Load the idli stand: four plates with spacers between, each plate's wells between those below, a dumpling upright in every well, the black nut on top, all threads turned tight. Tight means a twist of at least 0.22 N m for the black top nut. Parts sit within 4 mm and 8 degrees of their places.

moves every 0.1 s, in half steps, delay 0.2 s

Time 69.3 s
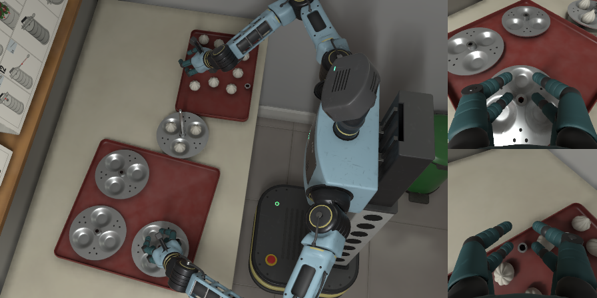C564 R477889527444571544562500579029t519477631i519523631m481523631r481477631e569823539 L459889365461567563585500553029t519522631i519477631m481477631r481523631e545829294

R501542502500518500500t500505500i500495500m500496500r500505500
R501560502500518500500
R501560502t500505500i500495500r500505500
R503544501t500505500i500495500m500496501r500505500
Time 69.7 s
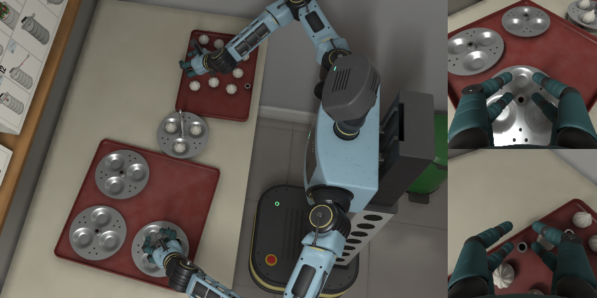C564 R477892528447571547566500575025t519480631i519521631m481521631r481479631e567823539 L459889365461567563585500553029t519522631i519477631m481477631r481523631e545829294

R504524500t500505500i500495500m500496501r500505500
Rt500505500i500495500m500496500r500505500
Rt500505500i500495500m500500499r500499500
Rt500505500i500495500r500499500
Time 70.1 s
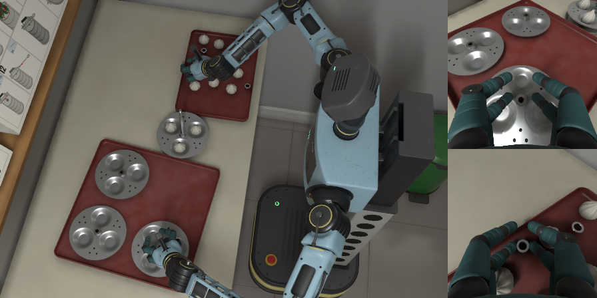C564 R477899528449571548568500573013t519486631i519515631m481518632r481484631e563826537 L459889365461567563585500553029t519522631i519477631m481477631r481523631e545828294

Rt500505500i500495500
Rt500506500i500495500
Ri500495500m500501501
Rt500501499i500498499m500499500r500503499
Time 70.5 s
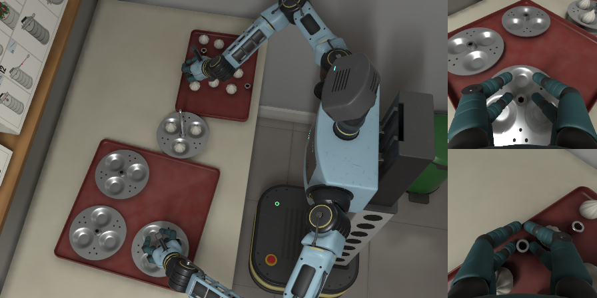C564 R477900528449571548568500573003t519491631i519510631m481518631r481483631e563826537 L459889365461567563585500553029t519522631i519477631m481477631r481523631e545829294

Rt500505497i500492496m500492498r500510497
Rt500504498i500494497m500494498r500508498
R500496500
R500490500
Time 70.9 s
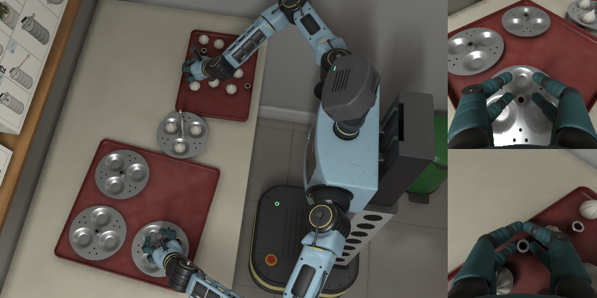C564 R477900528449571548568500573000t519495631i519507631m481517631r481485631e563826537 L459889365461567563585500553029t519522631i519477631m481477631r481523631e545828294

R500476500
R501452497500498500500
R497426490500492500500
R489402470500478500500t500503499i500496498
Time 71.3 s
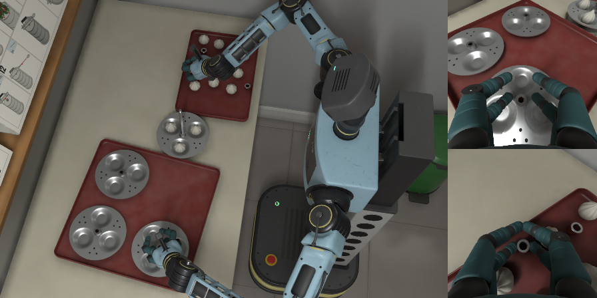C564 R477898528449571548568500573000t519495631i519507631m481517631r481486631e564826537 L459889365461567563585500553029t519522631i519477631m481477631r481523631e545828294

R478386448500460500500
R468376424500444500500
R461374409500432500500
R460376396500422500500t500502499
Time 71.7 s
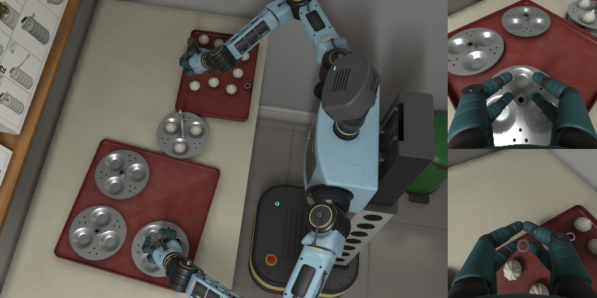C564 R475885524444571543561500579000t519495631i519507631m481518631r481486631e567822539 L459889365461567563585500553029t519522631i519477631m481477631r481523631e545828294

R464380386500418500500e502464499
R473390374498414501500
R481400364499412503500
R493416354498410501500
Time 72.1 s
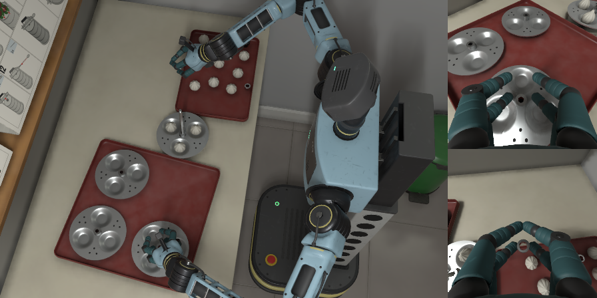C564 R468864506432571515521499598000t519495631i519507631m481518631r481486631e569817540 L459889365461567563585500553029t519522631i519477631m481477631r481523631e545829294

R503432346498410501500
R514450342498412501500
R522466344498418501500i500496498
R526480365498430501500e455486480
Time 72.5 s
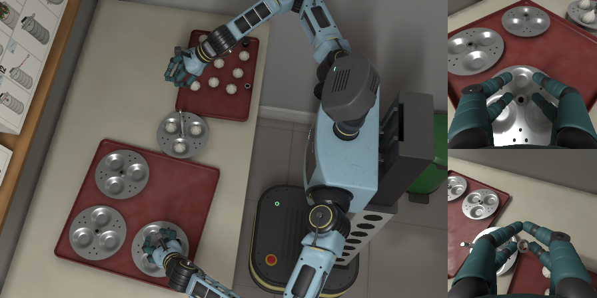C564 R467851482432571482474499596000t519494631i519507631m481518631r481486631e566813538 L459889365461567563585500553029t519522631i519477631m481477631r481523631e545829294

R524490394497446499500
R518496433497466499500
Rt500502499
hold
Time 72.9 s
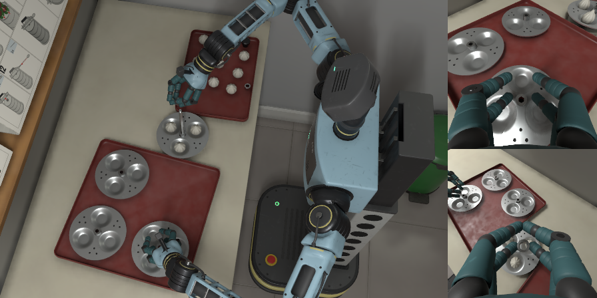C564 R471847461443571459441499581000t519495631i519507630m481518631r481486631e559811535 L459889365461567563585500553029t519522631i519477631m481477631r481523631e545829294

hold
hold
R502512499i500497499
R503524498
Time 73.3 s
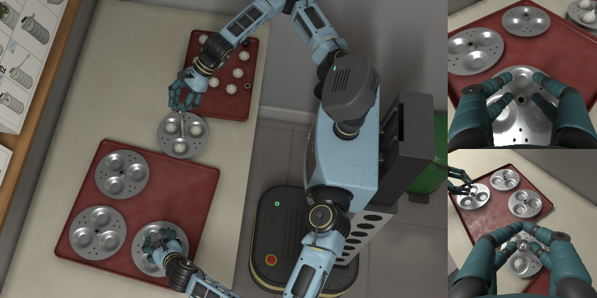C564 R471847458445571456437500578000t519494631i519507630m481518631r481486631e558810535 L459889365461567563585500553029t519522631i519477631m481477631r481523631e545828294

R504538500498500504500
R505548501495500508500
R505566504488500514500
R506586506482500520500
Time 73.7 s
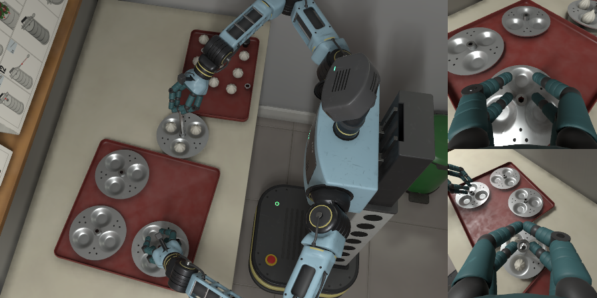C564 R471850458445571455437500578000t519494631i519508631m481518631r481486631e558812535 L459889365461567563585500553029t519522631i519477631m481477631r481523631e545828294

R508602505482500520500
R509614504487500517500
R507620500493500511500
R506624499
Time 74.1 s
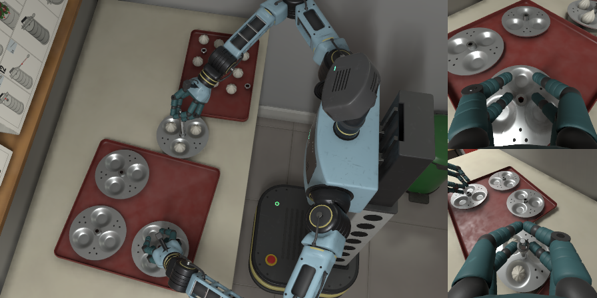C564 R472865459439561450437500578000t519494631i519508631m481517631r481486631e561818537 L459889365461567563585500553029t519522631i519477631m481477631r481523631e545828294

R504606500
R504584500t500501499m500495499
R503552501t500497500i500501500m500497500r500502499
R503528501500500500500t500488500i500510500m500501500r500496499
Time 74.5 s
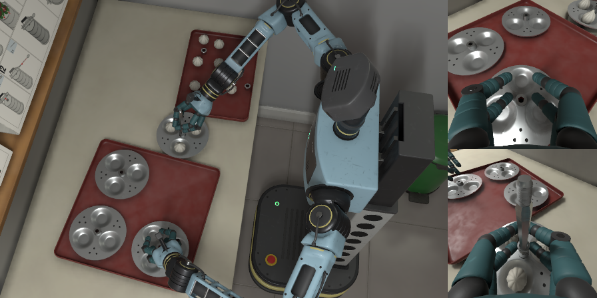C564 R472883459437558449437500578000t519494631i519508631m481518631r481486631e561826536 L459889365461567563585500553029t519522631i519477631m481477631r481523631e545828294

Rt500483501i500516501m500504500r500492500
Ri500514500m500505500r500492500
Rr500495500
Rm500502500
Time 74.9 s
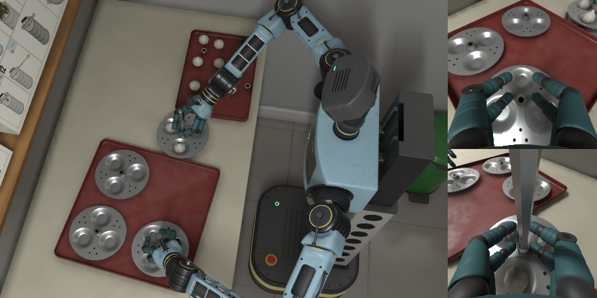C564 R472888459437558448437500577021t519481631i519518631m481520631r481481631e560830535 L459889365461567563585500553029t519522631i519477631m481477631r481523631e545828294

Ri500501500
hold
R502502499500506500500t500503499i500497500m500497499r500503500
R501508502500518500500t500507498i500492498m500491498r500508498
R501514502500524500500t500506500i500495500m500495500r500504500
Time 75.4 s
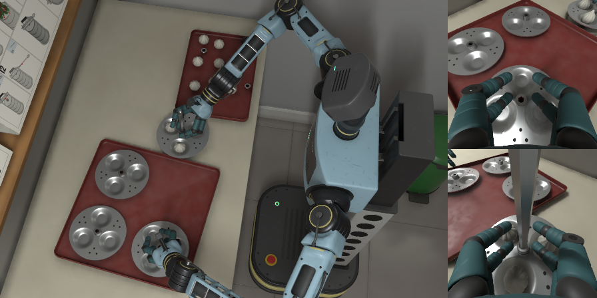C564 R472888459437558448437500578030t519477632i519523631m481523631r481478631e560830535 L459889365461567563585500553029t519522631i519477631m481477631r481523631e545828294

R500520504500522500500i500496501m500497501r500504501
R501518502498514501500t500503501i500497501m500502501r500502501
R501512502t500505500i500496500r500504500
Rt500506500i500495500m500502500r500500499
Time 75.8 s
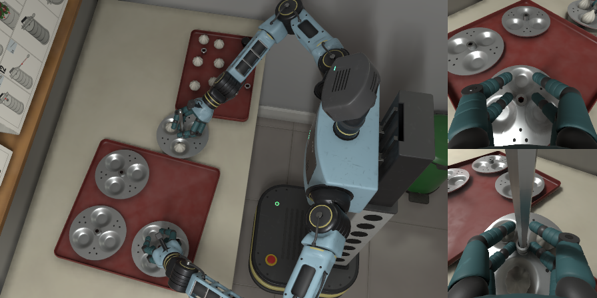C564 R472890459432558456446500584018t519483631i519517631m481518631r481483631e561835535 L459889365461567563585500553029t519522631i519477631m481477631r481523631e545828294

Rt500506500i500495500r500499500
Rt500505500i500495500r500499500
Rt500506500i500495500
Rt500505500i500495500
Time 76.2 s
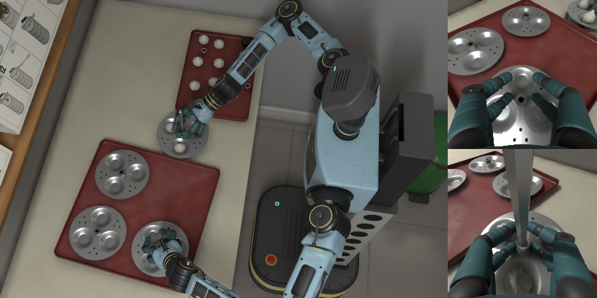C564 R472892459431557456447501585006t519490631i519512631m481520631r481483631e562837534 L459889365461567563585500553029t519522631i519477631m481477631r481523631e545828295

Rt500504500i500495500
R501500502500502500500t500501500i500497500m500499500
R501500502500506500500t500505498i500494497m500493498r500506498
R501500502501508502500
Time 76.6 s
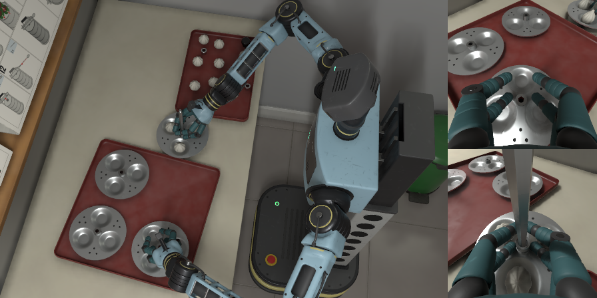C564 R472892459431557456447501585000t519494632i519508632m481520631r481482631e562837534 L459889365461567563585500553029t519522631i519477631m481477631r481523631e545828295

R502500499501510502500
R503498501501508502500t500504498i500495498e496504498
R503498501500506500500
hold
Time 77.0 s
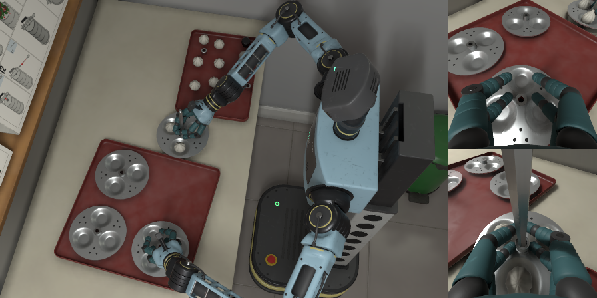C564 R472892459429557460451500587000t519495631i519508631m481518631r481483631e562838534 L459889364461567563585500553029t519522631i519477631m481477631r481523631e545828294

hold
Rt500503499i500495498
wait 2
R502500499500502500500t500503498i500496498
R502500499500506500500
R503500501500508500500t500502498
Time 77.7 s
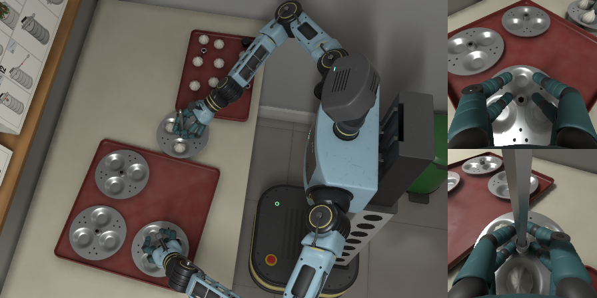C564 R472892459428557461453500588000t519495631i519508631m481518631r481483631e562838534 L459889365461567563585500553029t519522631i519477631m481477631r481523631e545829294

R503498501500508500500t500502499r500505499
R503498501500508500500
R501498502500508500500
hold
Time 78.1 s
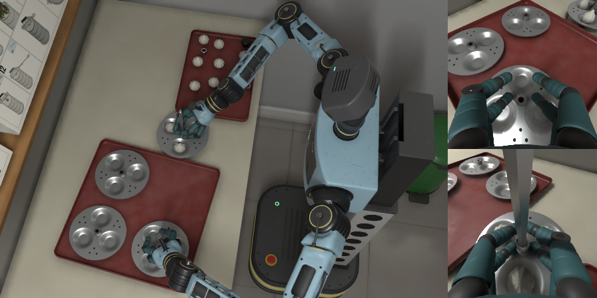C564 R472892459427557463455500590000t519495631i519508631m481518631r481484630e562839534 L459889365461567563585500553029t519522631i519477631m481477631r481523631e545829294

hold
hold
hold
R502500499500504500500
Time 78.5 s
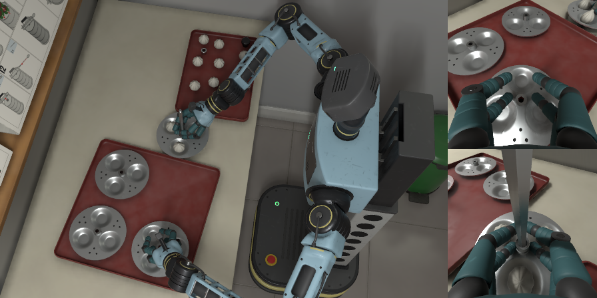C564 R472892459426558466459500591000t519495631i519508631m481518631r481484631e562840533 L459889365461567563585500553029t519522631i519477631m481477631r481523631e545829294

R503500501500506500500
hold
Rt500502499
Rt500497499i500501499m500498499r500502499
Rt500488500i500510500m500502500r500498500
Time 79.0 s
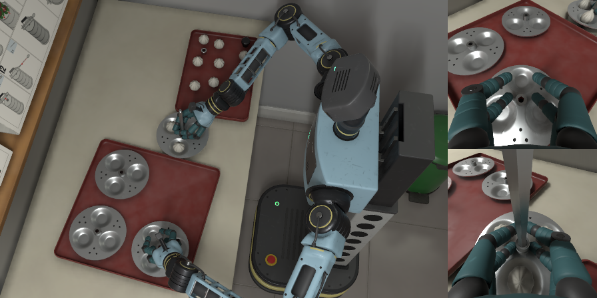C564 R472892459425558468461500592000t519495631i519508631m481518631r481484631e561840533 L459889365461567563585500553029t519522631i519477631m481477631r481523631e545829294

R502498499t500483500i500515500m500504500r500495500
Rt500486501m500504500r500495500
Rr500496500
hold
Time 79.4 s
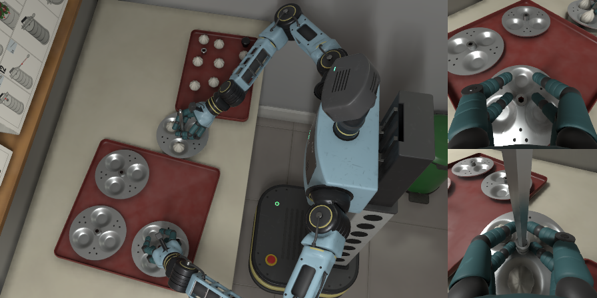C564 R472892459425558468461500592014t519484631i519515631m481519631r481482631e561840533 L459889365461567563585500553029t519522631i519477631m481477631r481523631e545829294

hold
hold
Rt500501500i500499500
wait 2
R508476505501496502500 L500516500
R517454508501492502500 L500532500t500495500i500505500m500506500r500494500
R534428517500480500500 L500544500
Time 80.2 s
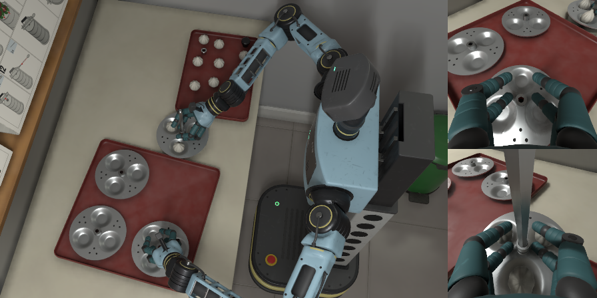C564 R472892459425558468461500592028t519478631i519522631m481522631r481478631e561840533 L459889365461567563585500553029t519522631i519477631m481477631r481523631e545829294

R548420529501474497500t500494500i500506501m500505500r500495500 L500544500498502501500t500495500i500505500m500506500r500494500
R554430558506482487500 L500530500t500495500i500505500m500506500r500494500
R550450587512502474500 Lt500495500i500505500m500506500r500494500
R530486615519526458500t500499500 L500506500500500500500t500495500i500505500m500501499r500499499
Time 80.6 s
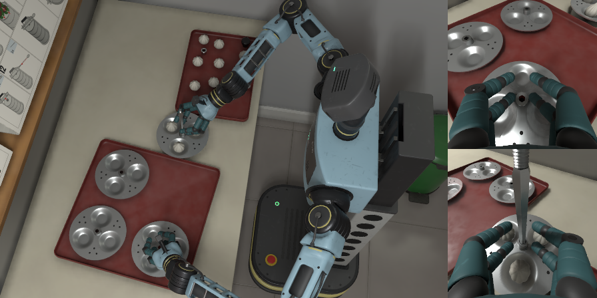C564 R476883461428558462454500589030t519477631i519523631m481523631r481477631e566834537 L458894364461567563585500553020t519518631i519482631m481482631r481518631e543831295

R509516630521546445500r500499500 Lt500495500i500505500
R493536642521558438500 Lt500495500i500505500
R485544645518564433500e451490488 Lt500495500i500505500
R483546646512566432500 Lt500494500i500505500r500499500
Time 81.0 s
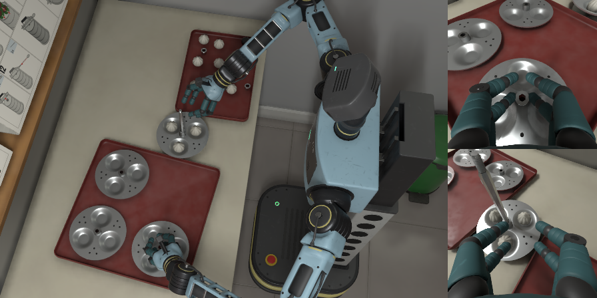C564 R481879477437572473461500592039t519472631i519527631m481527631r481473631e574825540 L458896365461567563585500552008t519512631i519487631m481483632r481517631e543832296

R485546640509564434500 Li500505500m500500501r500500501
R488538619505556443500 Lt500499500i500501500m500501500r500499500
R492530591501544455500 Lt500494496i500509495m500510496r500490496
R495518557500528472500 Lt500497498i500504497m500505498r500495498
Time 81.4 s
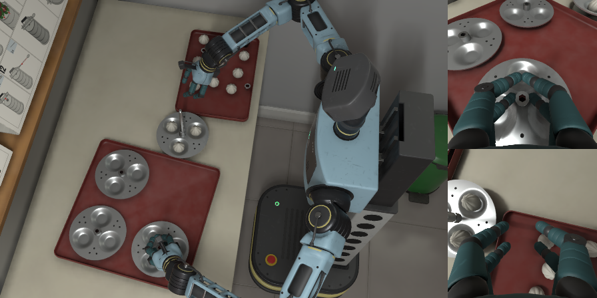C564 R479886500462592497494501600039t519473631i519527631m481527631r481473631e566824538 L458896364461567563585500552000t519506632i519492631m481483631r481517631e543832296

R499508529 Lt500496498i500506497m500507498r500493498
R502502511501506495500 Lt500498499i500503499m500504499r500496499
hold
hold
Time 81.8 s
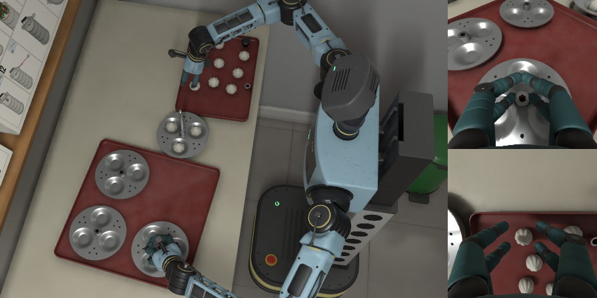C564 R478891512480598502513501599039t519473631i519527631m481527631r481473631e560825536 L458897365461567563585500552000t519505631i519493630m481483631r481517631e543832296

hold
L503492501
L503484501
L503466501
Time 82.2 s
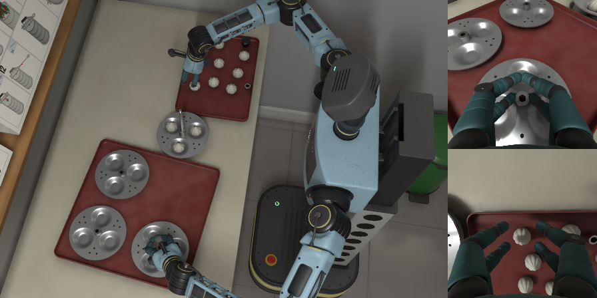C564 R478891513481598503515500599039t519473631i519527631m481527631r481473631e560825536 L458897364461567563585500552000t519505631i519492631m481483631r481517631e543832296

L503448505
L506434529
L510432559500502500500e486482504
L514444597500504500500
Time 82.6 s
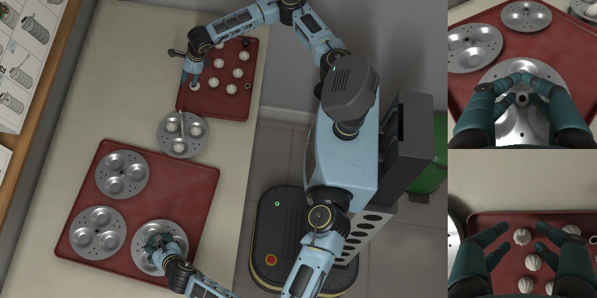C564 R478891513481598503515500599039t519473631i519527631m481527631r481473631e560825536 L458892365461567563585500552000t519505631i519492631m481483631r481517631e544830295

L520460629
L522474648500506500500
L524480656
L524480656501506502500
